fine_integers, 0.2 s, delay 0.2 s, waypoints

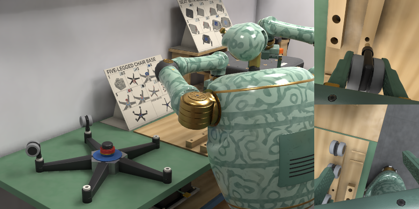R 477 -330 273, 18 -14 -97, -64 -77 0, 110. L 496 -99 126, 1 -1 -100, 92 40 1, 42. Base. Camera -994 944 758, 84 -43 -32, -45 -89 0
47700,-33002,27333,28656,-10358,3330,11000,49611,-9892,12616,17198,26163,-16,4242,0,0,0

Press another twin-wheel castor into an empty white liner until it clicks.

47691,-32955,27359,28652,-10300,3314,11000,49562,-9900,12622,17142,26334,98,3244,24,25,-10
